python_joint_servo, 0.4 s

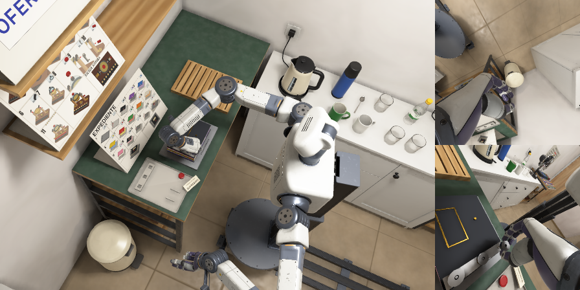R joints 83 19 -100 71 108 -107 -145, 505 -125 115, 1 1 -100, -94 -33 -1, 17, tips 15 30 124, 23 63 125, 6 61 125, -10 43 56, -22 41 51. L joints 47 95 -72 131 46 -43 -125, 463 403 160, 95 -3 -31, 31 1 95, 10, tips 15 -34 124, 24 -59 125, 7 -60 125, -10 -40 66, -21 -39 59. Torso joints 779. Camera 398 645 1703, -1 -46 -89, -98 -17 10
right.servo_j([1.455, 0.326, -1.750, 1.243, 1.893, -1.859, -2.537])
right.gripper.move(0.017)
right.move_thumb(0.015, 0.030, 0.124)
right.move_index(0.023, 0.063, 0.125)
right.move_middle(0.006, 0.061, 0.125)
right.move_ring(-0.010, 0.043, 0.056)
right.move_little(-0.022, 0.041, 0.051)
left.servo_j([0.818, 1.658, -1.261, 2.279, 0.800, -0.751, -2.176])
left.gripper.move(0.010)
left.move_thumb(0.015, -0.034, 0.124)
left.move_index(0.024, -0.059, 0.125)
left.move_middle(0.007, -0.060, 0.125)
left.move_ring(-0.010, -0.040, 0.066)
left.move_little(-0.021, -0.039, 0.059)
torso.move(0.779)

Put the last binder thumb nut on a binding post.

right.servo_j([1.472, 0.321, -1.789, 1.245, 1.910, -1.843, -2.556])
right.gripper.move(0.002)
right.move_thumb(0.015, 0.038, 0.122)
right.move_index(0.023, 0.060, 0.124)
right.move_middle(0.006, 0.056, 0.123)
right.move_ring(-0.011, 0.043, 0.056)
left.servo_j([0.819, 1.659, -1.260, 2.280, 0.804, -0.753, -2.178])
left.move_middle(0.006, -0.060, 0.125)
left.move_ring(-0.010, -0.040, 0.065)
torso.move(0.777)
